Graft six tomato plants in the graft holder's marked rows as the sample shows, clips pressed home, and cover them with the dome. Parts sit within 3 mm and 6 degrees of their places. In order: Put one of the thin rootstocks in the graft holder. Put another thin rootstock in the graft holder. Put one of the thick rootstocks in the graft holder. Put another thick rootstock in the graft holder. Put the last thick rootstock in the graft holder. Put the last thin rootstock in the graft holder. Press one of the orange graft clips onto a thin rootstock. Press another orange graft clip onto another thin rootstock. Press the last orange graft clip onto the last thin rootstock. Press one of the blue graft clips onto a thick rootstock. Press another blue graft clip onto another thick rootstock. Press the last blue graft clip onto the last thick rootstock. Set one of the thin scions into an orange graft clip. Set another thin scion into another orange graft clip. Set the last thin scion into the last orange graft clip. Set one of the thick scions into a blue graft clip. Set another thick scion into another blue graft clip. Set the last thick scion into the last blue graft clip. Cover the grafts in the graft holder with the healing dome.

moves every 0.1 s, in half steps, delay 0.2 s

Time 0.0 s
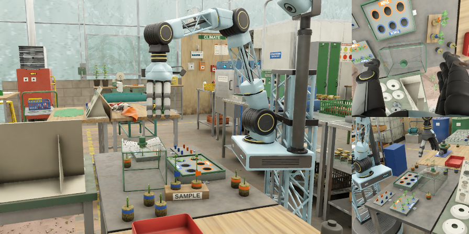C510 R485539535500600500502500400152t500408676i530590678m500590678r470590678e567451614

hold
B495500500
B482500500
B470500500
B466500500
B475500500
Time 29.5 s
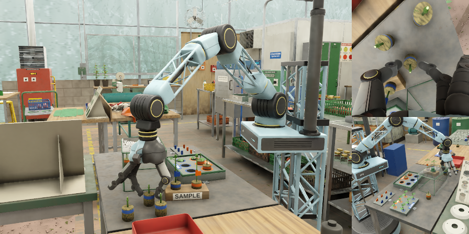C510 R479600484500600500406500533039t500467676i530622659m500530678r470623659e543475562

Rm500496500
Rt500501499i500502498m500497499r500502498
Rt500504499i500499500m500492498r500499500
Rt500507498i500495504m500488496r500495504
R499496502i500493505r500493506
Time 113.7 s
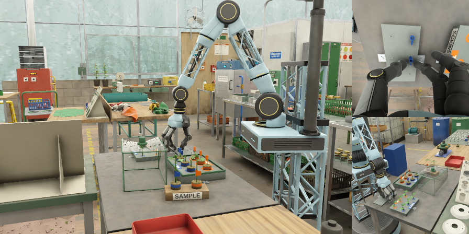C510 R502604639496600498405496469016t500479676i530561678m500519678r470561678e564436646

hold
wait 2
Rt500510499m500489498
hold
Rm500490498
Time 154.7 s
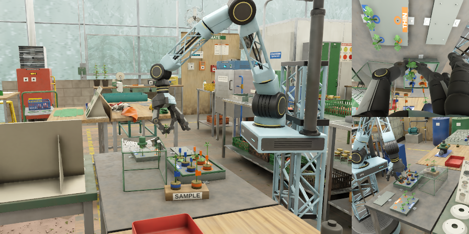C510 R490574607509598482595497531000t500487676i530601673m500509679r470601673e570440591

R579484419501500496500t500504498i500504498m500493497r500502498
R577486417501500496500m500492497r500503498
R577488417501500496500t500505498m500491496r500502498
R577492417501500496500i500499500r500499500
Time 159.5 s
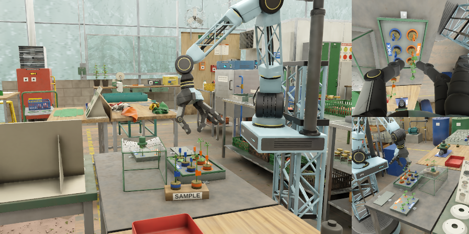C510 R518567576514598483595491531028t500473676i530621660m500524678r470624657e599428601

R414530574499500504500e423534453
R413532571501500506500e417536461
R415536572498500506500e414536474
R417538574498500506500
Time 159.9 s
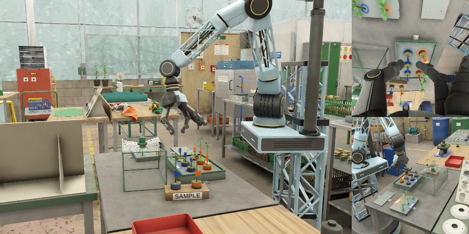C510 R500572591512598483595494531028t500473676i530625657m500524678r470624657e586434591

R419544570498500506500
R422548565500500507500
R440554551500500507500
R460558533
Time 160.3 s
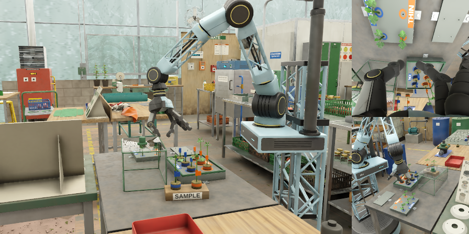C510 R483580605509598481595497532028t500473676i530625657m500524678r470624657e567443587

R482564515499502504500
R495566504
R503554500
R502536501
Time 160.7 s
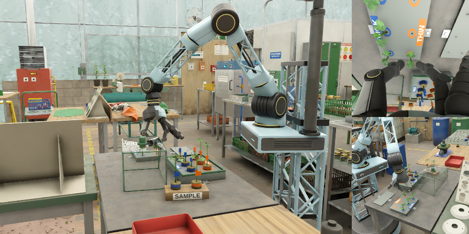C510 R475593611506598481595500531028t500473676i530625657m500524678r470624657e553451587

R500520500
R500508500
hold
hold
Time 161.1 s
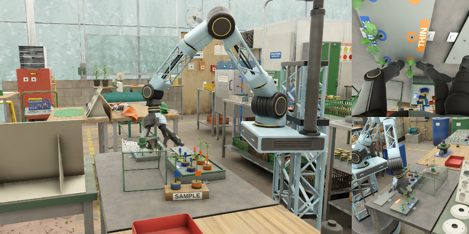C510 R475600611506598481595501531028t500473676i530625657m500524678r470624657e548454587

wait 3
Rt500504500m500497500
R502502501t500505500m500495500
R503504500t500505500
R500506500t500505500m500495500
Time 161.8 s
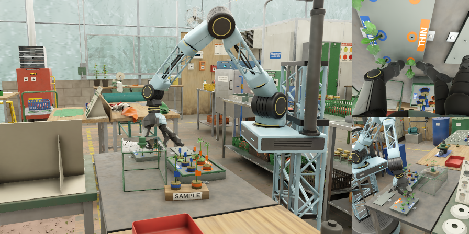C510 R475599611506598481595501531027t500474676i530625657m500524678r470624657e548454587

R500506500t500505500m500495500
R500506500t500505500m500495500
Rt500505500m500495500
Rt500505500m500495500
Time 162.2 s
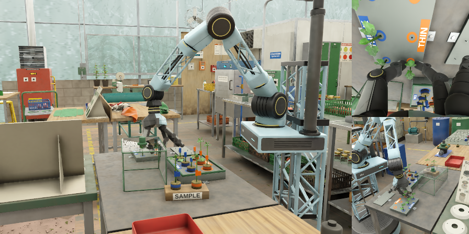C510 R475601611506598481595501531014t500480676i530625657m500518678r470624657e548455586

Rt500505500m500495500
Rt500505500m500495500
Rt500505500m500495500
Rt500501499m500498499
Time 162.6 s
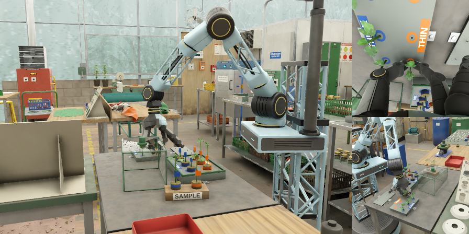C510 R475601611505598481595501531003t500485676i530625657m500512678r470624657e547455586

Rt500503498i500498502m500493497r500497503
R500498500t500504498i500494506m500492496r500493506
R500484500t500505498i500492507m500492497r500493506
R500468500i500492506r500492506
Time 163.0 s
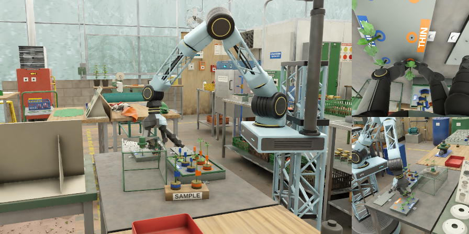C510 R475601611506598481595501531000t500487676i530624657m500510678r470624658e547455586

R507450497i500492506r500492506
R519442491501500498500i500493505r500492506e546470498
R544436472501500496500i500492505r500492505e567460495
R570438459502500494500r500493504e584454498
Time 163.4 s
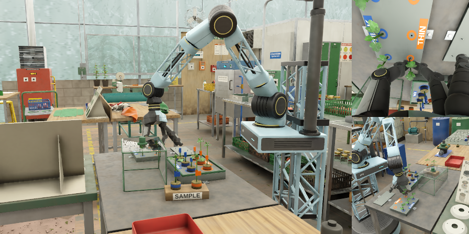C510 R476595611505598481595501531000t500487676i530614666m500509678r470614665e551452587

R587444449502498494500i500495503r500495503
R592450445502498494500i500495503r500494503
R593454443502500494500
R595458445502500494500
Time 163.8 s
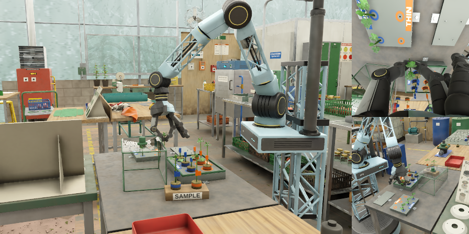C510 R488583604508598482595498531000t500487676i530607670m500509678r470605671e567442587

R595462445502500494500i500498501r500498501
R592468445502500494500
R579480453502500494500
R562492463500500493500i500498501
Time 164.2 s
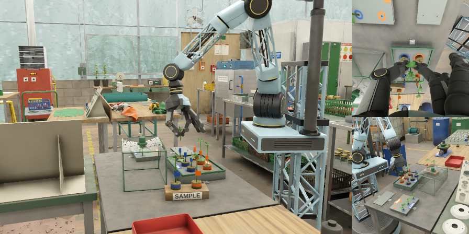C510 R507574593511598483595495531000t500487676i530603673m500509678r470601673e588433594

R536506476
R517514490
R504514498501498498500
hold
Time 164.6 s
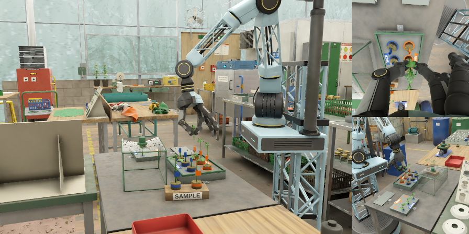C510 R521572585514598484595491531000t500487676i530601674m500509678r470600674e598429602

hold
hold
hold
R500500500
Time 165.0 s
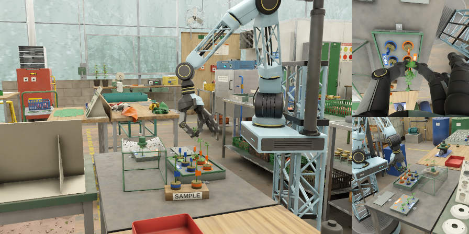C510 R521574585515598484594491532000t500487676i530600674m500509678r470600674e597429600

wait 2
R500512500
R500524503
R500528503
R500524500
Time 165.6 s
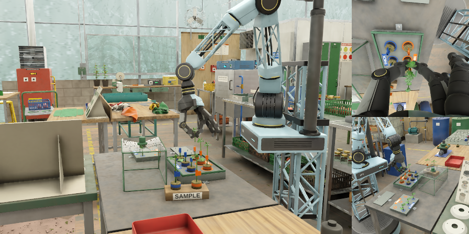C510 R521575585515598484594491532000t500487676i530600674m500509678r470600674e596429599

R500520500
R500518500
R502514501
R502510501
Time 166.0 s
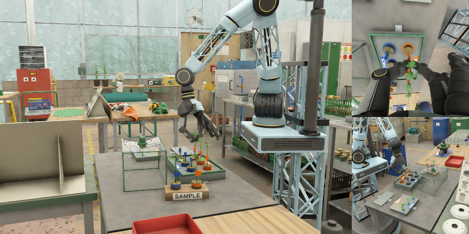C510 R521580585515598484594491532000t500487676i530600674m500509678r470600674e593431595

R500506500
R500504500
R500502500
hold
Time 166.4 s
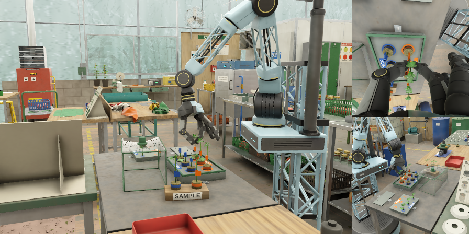C510 R521582585515598484594491532000t500487676i530600674m500509678r470600674e592432593

hold
R499502502t500502499m500496498
R499504502t500501500m500499500
Rt500499500m500501500
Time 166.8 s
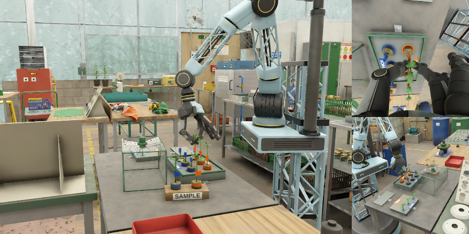C510 R521582585515598484594491532000t500487676i530600674m500509678r470600674e592432593

Rt500499500
Rt500498500m500501500
Rm500501500
Rt500495500i500502499m500505500r500502499
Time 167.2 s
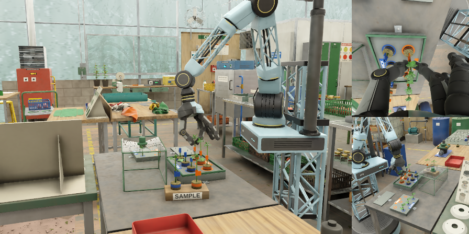C510 R521583585515598484594491532001t500486676i530600674m500511678r470600674e591432593

R500498500t500492500i500512492m500509500r500513493
R500484500t500489500i500516490m500511500r500516490
R500464500t500491500i500516489m500509500r500516489
R500442500i500512491r500512491e536480540
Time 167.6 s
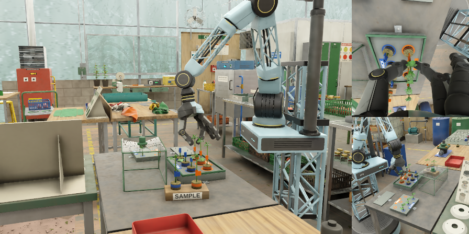C510 R521583585515598484594491532013t500481676i530607670m500517678r470608670e591432593

R498430503i500508493r500509493e539480549
R481438513i500506495
R459454530r500502498
R432476548
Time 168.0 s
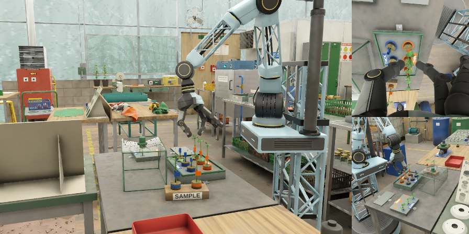C510 R521571585515598484594491532027t500474676i530622659m500524678r470623659e597429600

R414490560r500501499
R406504568r500503497
R405510570
R406514571
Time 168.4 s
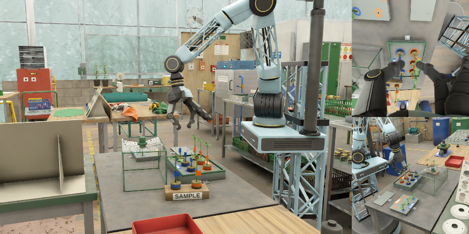C510 R506566595515598484594490532028t500473676i530625657m500524678r470622659e592431598

R407516569
R407520569
R406522568
R407524567
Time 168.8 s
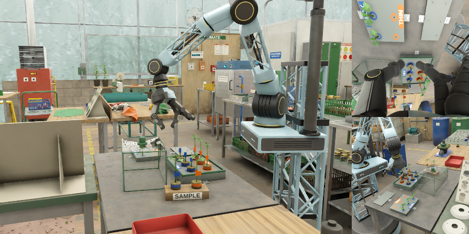C510 R487569609516597484594490532028t500473676i530625657m500524678r470622659e572439590

R409524568e406554505
R410528566e409558512
R410532566e410560520
R414542564498502503500e413562527
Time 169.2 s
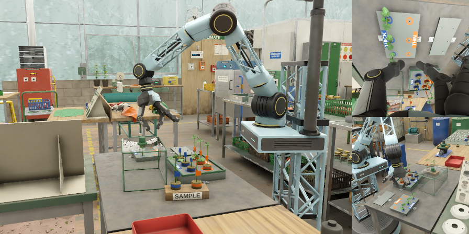C510 R468574623516597484594490532028t500473676i530625657m500524678r470622659e552450590

R419548560
R440560544
R463566525500500503500
R486570510
